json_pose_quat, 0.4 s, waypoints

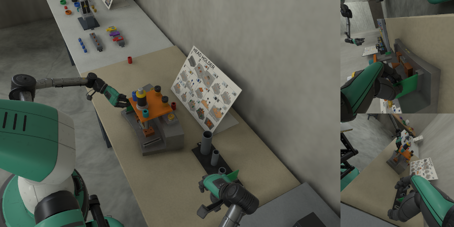R 483 -251 309, 1 1 -100, 8 100 1, 58, tips 15 10 125, 24 84 126, 6 84 125, -10 41 66, -21 40 60. L 464 476 108, 84 -10 -52, 14 99 3, 0, tips 16 -38 124, 25 -54 126, 5 -52 125, -10 -43 56, -22 -41 51. Base. Camera 184 -558 1168, 31 60 -74, 89 -46 -1
{"right": {"position": [0.483, -0.251, 0.309], "rotation": [0.006, 0.039, 0.999, 0.007], "gripper": 0.058, "thumb": [0.015, 0.010, 0.125], "index": [0.024, 0.084, 0.126], "middle": [0.006, 0.084, 0.125], "ring": [-0.010, 0.041, 0.066], "little": [-0.021, 0.040, 0.060]}, "left": {"position": [0.464, 0.476, 0.108], "rotation": [0.487, 0.071, 0.870, -0.020], "gripper": 0.000, "thumb": [0.016, -0.038, 0.124], "index": [0.025, -0.054, 0.126], "middle": [0.005, -0.052, 0.125], "ring": [-0.010, -0.043, 0.056], "little": [-0.022, -0.041, 0.051]}, "base": [0.000, 0.000, 0.000]}

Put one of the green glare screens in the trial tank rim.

{"right": {"middle": [0.006, 0.083, 0.125], "ring": [-0.010, 0.040, 0.065], "little": [-0.022, 0.040, 0.059]}, "left": {"position": [0.460, 0.475, 0.099], "rotation": [0.513, 0.072, 0.855, -0.018], "thumb": [0.016, -0.056, 0.117], "index": [0.022, -0.045, 0.121], "middle": [0.005, -0.043, 0.121], "little": [-0.021, -0.041, 0.052]}}
